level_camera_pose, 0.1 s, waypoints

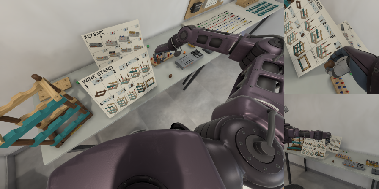R 101 422 448, 0 100 0, -90 0 43, 15, tips 13 26 104, 20 55 105, 5 53 104, -8 35 47, -18 35 43. Base. Camera 639, 0 89 45, 100 0 0
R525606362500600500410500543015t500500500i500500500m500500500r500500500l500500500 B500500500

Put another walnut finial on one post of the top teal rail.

R514584355500600500407500538001t502516495i499491497m500492497l501499501
